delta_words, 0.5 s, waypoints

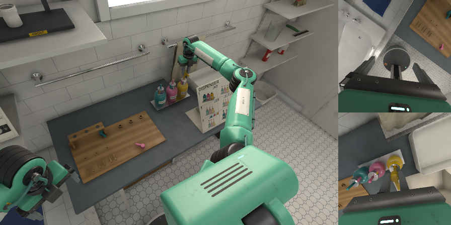R 164 745 938, 0 100 0, 92 0 38, 23. L -270 585 145, 0 100 0, 54 0 84, 110. Base. Camera 957, 6 78 63, 100 -8 0

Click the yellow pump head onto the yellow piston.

R right 1 down 23 near 1 close 22 L near 1 B500500500
